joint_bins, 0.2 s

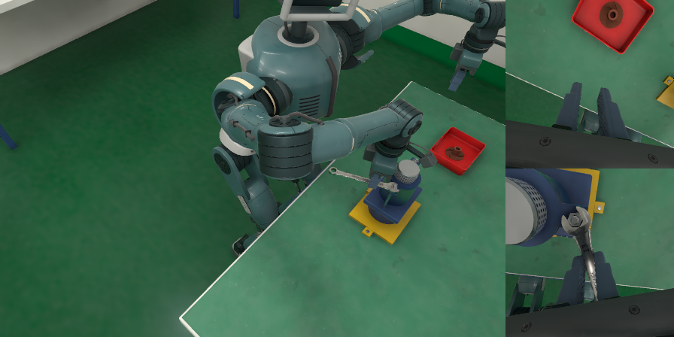R joints 128 28 -114 117 -62 74 55, 359 -86 189, 1 -2 -100, 37 -93 2, 14. L joints 104 75 -79 117 105 -110 -119, 359 336 235, 0 0 -100, 28 -96 0, 21. Torso joints 334. Base. Camera 488 -670 912, -41 45 -79, 74 68 0

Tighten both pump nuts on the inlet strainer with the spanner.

129 126 127 128 128 126 140 0 128 128 128 128 128 128 128 49 128 128 128 128
